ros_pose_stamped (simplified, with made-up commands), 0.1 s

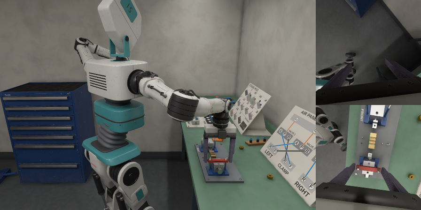R 234 -499 76, 0 0 -100, 71 -70 0, 100. L 345 369 210, 0 0 -100, 98 17 0, 128. Base. Camera -550 -954 602, 65 70 -29, 73 -68 -2
right_pose: {position: {x: 0.2339, y: -0.4992, z: 0.0764}, orientation: {x: 0.922, y: 0.387, z: -0.001, w: 0.002}}
right_gripper: {position: 0.1002}
left_pose: {position: {x: 0.3450, y: 0.3691, z: 0.2102}, orientation: {x: -0.643, y: -0.766, z: 0.000, w: 0.001}}
left_gripper: {position: 0.1280}
base: {forward: 0.0000, left: 0.0000, turn_left: 0.000}

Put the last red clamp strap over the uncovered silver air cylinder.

right_pose: {position: {x: 0.2340, y: -0.4997, z: 0.0909}, orientation: {x: 0.923, y: 0.385, z: -0.001, w: 0.002}}
left_pose: {position: {x: 0.3450, y: 0.3692, z: 0.2102}, orientation: {x: -0.689, y: -0.725, z: 0.000, w: 0.001}}
